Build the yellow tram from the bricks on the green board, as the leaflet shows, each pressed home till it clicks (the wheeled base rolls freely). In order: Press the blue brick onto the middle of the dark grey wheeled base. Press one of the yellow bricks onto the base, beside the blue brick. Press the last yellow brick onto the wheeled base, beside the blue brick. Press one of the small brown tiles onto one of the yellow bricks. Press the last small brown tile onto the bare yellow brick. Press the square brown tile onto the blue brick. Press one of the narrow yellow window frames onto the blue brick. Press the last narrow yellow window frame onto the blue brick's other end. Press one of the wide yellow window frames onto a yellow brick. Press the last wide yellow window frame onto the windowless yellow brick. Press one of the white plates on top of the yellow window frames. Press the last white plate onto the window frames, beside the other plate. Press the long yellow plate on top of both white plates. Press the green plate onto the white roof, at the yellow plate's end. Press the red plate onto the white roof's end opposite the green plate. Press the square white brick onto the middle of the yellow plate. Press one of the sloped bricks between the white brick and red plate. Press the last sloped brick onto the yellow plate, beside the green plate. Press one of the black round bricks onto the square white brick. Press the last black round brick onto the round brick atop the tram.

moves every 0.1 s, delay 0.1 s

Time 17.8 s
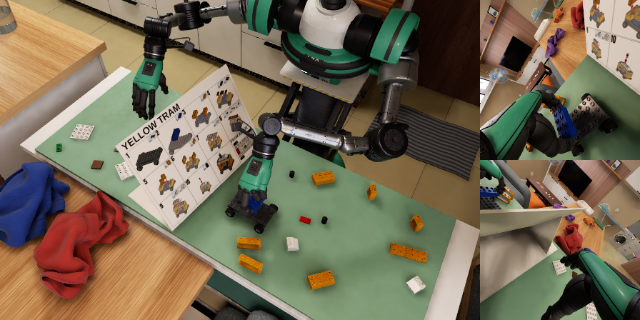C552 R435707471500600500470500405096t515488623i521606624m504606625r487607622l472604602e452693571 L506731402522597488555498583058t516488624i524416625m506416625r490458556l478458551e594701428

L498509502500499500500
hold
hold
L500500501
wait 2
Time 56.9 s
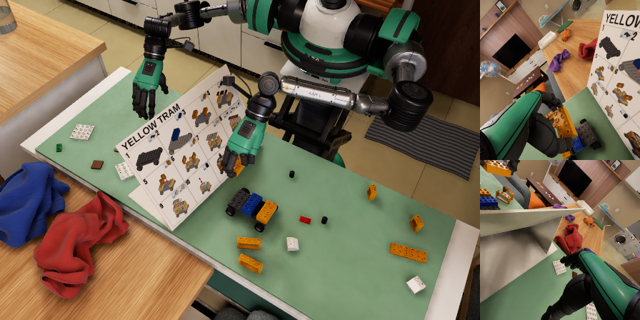C552 R435706471500600500470500405096t515488623i521606624m504606625r487607622l472604602e452692571 L496698409500600502554499584057t516488624i524416625m507416625r490457556l478458551e595660421

hold
hold
L500509500
L500519500
L501530500
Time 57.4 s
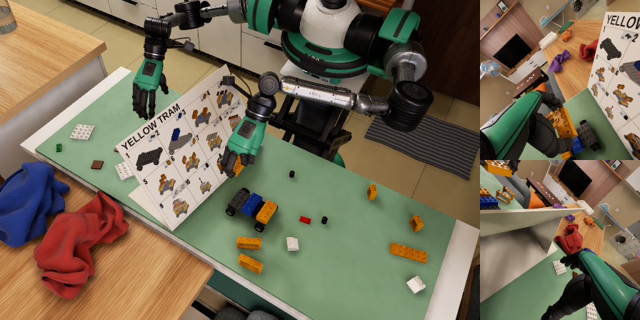C552 R435707471500600500470500405096t515488623i521606624m504606625r487607622l472604602e452693571 L496701409499600502554499584057t516488624i524416625m507416625r490457556l478458551e596662421

L501538500
L500543500
L500544500e499516499
L500542500
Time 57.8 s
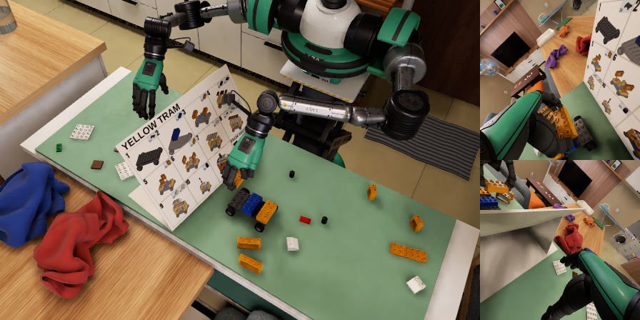C552 R435707471500600500470500405096t515488623i521606624m504606625r487607622l472604602e452693571 L496718409500600502554499584057t516488624i524416625m507416625r490457556l478458551e596669420

L501536500
L500527500
L500519500
L500509500500500499500
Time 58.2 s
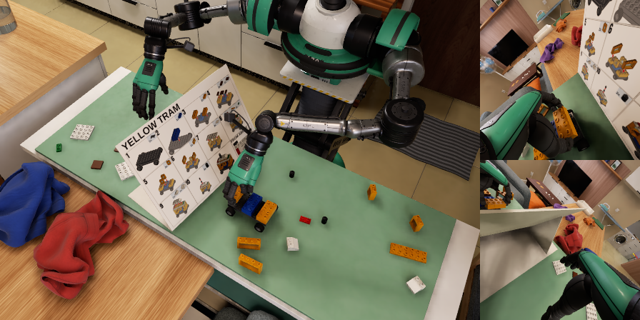C552 R435707471500600500470500405096t515488623i521606624m504606625r487607622l472604602e452693571 L496732409499600502554499584057t516488624i524416625m507416625r490457556l478458551e596675420

hold
L500500500500500500500
hold
hold
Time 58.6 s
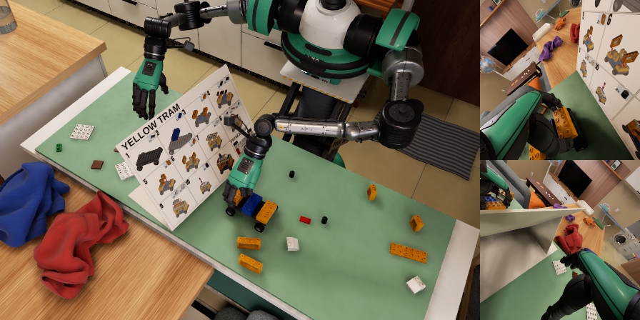C552 R435707471500600500470500405096t515488623i521606624m504606625r487607622l472604602e452693571 L496734409500600502554499584057t516488624i524416625m507416625r490457556l478458551e595675420

L500501500
L499503499499499499500
L499505499
L499504500
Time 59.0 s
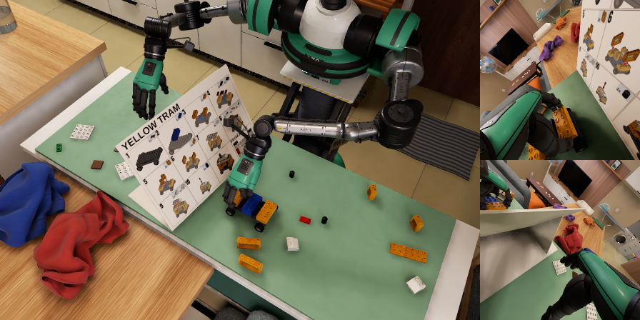C552 R435707471500600500470500405096t515488623i521606624m504606625r487607622l472604602e452693571 L496735408501600501553499585057t516488624i524416625m507416625r490457556l478458551e594676421

L500503500
L500502500
L501502500
L500501500
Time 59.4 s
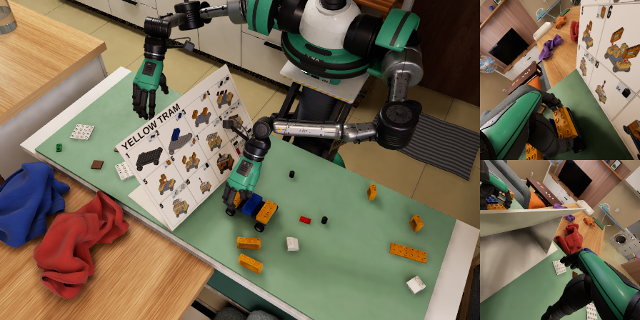C552 R435707471500600500470500405096t515488623i521606624m504606625r487607622l472604602e452693571 L496736408501600501553499585057t516488624i524416625m507416625r490457556l478458551e594677421

L500501500
L500501500
L500502500
hold
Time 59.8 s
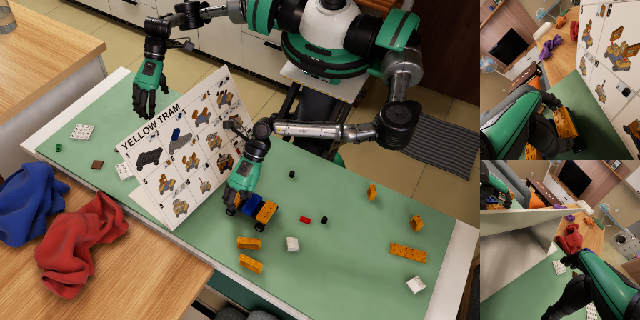C552 R435707471500600500470500405096t515488623i521606624m504606625r487607622l472604602e452693571 L496737408501600501553499585057t516488624i524416625m507416625r490457556l478458551e594677421

L500500500
hold
Lt501465492i498519498
hold
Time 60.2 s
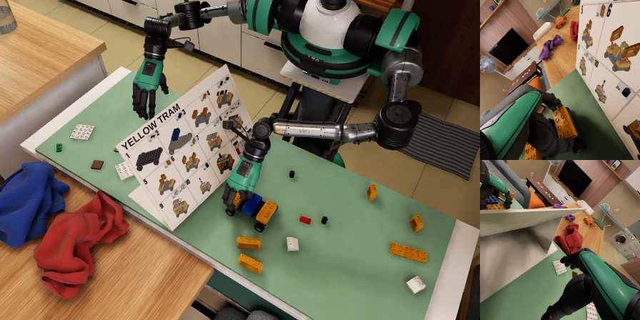C552 R435707471500600500470500405096t515488623i521606624m504606625r487607622l472604602e452693571 L496737408501600501553499585057t516488624i524416625m507416625r490457556l478458551e594677421

hold
hold
hold
L501499500
L501498500
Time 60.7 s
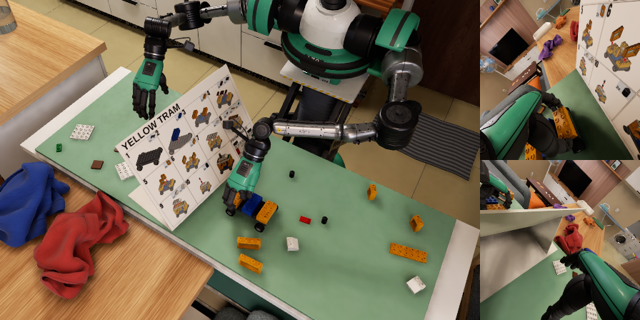C552 R435707471500600500470500405096t515488623i521606624m504606625r487607622l472604602e452693571 L496737408501600501553499585057t515488624i524416625m506416625r490457556l478458551e594677421

hold
L501499501
L501501501
L501502501
